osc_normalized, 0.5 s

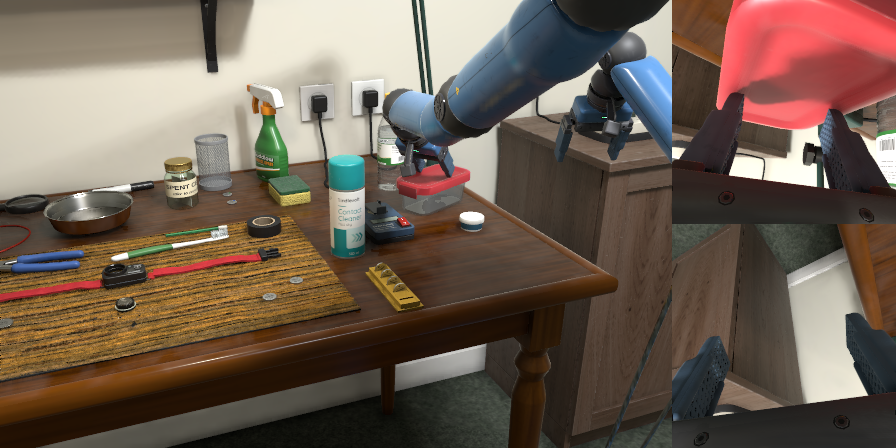R 603 -109 163, 43 -8 -90, 17 98 0, 94. L 807 130 89, 48 -49 -73, 72 70 0, 62. Camera -507 591 533, 91 -16 -39, -19 -98 -3

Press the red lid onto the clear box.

[0.004, 0.001, 0.000, 0.000, 0.000, 0.000, -1.00, -0.094, 0.012, 0.219, -0.004, 0.003, 0.001, -1.00]
